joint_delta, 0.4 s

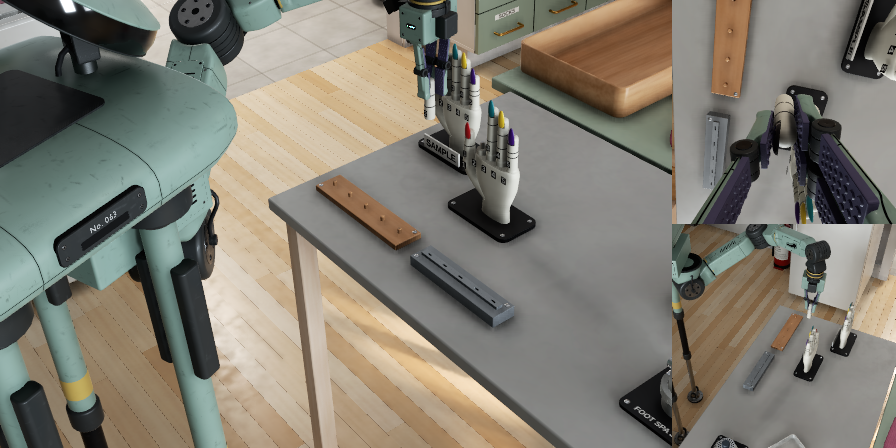R joints -34 117 79 81 64 104 -135, 740 -107 238, -1 0 -100, 99 -13 -1, 16. Torso joints 594. Base. Camera -509 -884 1034, 63 51 -59, 58 -81 -7

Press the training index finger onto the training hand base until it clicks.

R641517542368510515502492 B500500500
